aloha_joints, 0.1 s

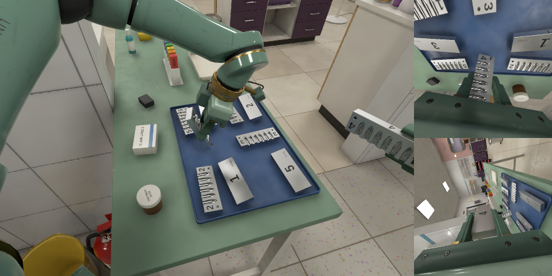R joints 48 55 -40 120 -90 26 -126, 539 -114 213, 50 86 -9, -5 -7 -100, 40. L joints 124 27 -129 92 -106 101 -38, 521 247 91, -13 35 -93, -88 -46 -5, 39. Torso joints 239. Camera 179 39 474, 60 34 -72, 49 -87 0
[2.173, 0.475, -2.258, 1.610, -1.852, 1.756, -0.665, 0.36, 0.841, 0.963, -0.705, 2.091, -1.570, 0.445, -2.196, 0.36, 0.239]

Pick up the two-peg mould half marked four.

[2.161, 0.356, -2.316, 1.517, -1.862, 1.884, -0.764, 0.00, 0.838, 0.963, -0.704, 2.091, -1.566, 0.443, -2.199, 0.27, 0.240]
